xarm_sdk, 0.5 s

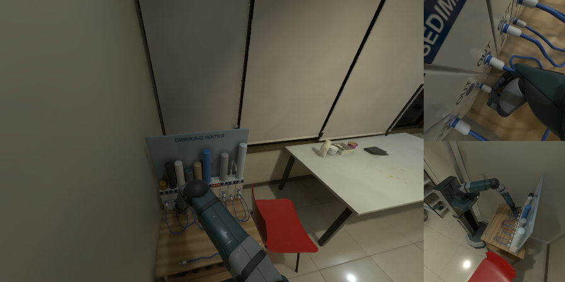R 630 299 835, 38 70 -60, 6 -66 -75, 0, tips 18 40 107, 19 55 108, 7 45 63. Camera 20 158 1775, 83 -16 -54, -19 -98 0
arm.set_servo_cartesian([630.4, 298.5, 835.1, -128.7, -17.1, -15.4])
arm.set_gripper_position(0)
arm.move_thumb(17.5, 40.2, 106.6)
arm.move_index(18.7, 54.9, 108.1)
arm.move_middle(6.6, 44.8, 63.0)

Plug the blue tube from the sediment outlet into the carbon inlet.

arm.set_servo_cartesian([631.1, 301.4, 835.8, -128.9, -17.5, -13.5])
arm.move_thumb(19.6, 55.2, 96.7)
arm.move_index(21.7, 40.1, 98.7)
arm.move_middle(6.5, 44.8, 63.8)
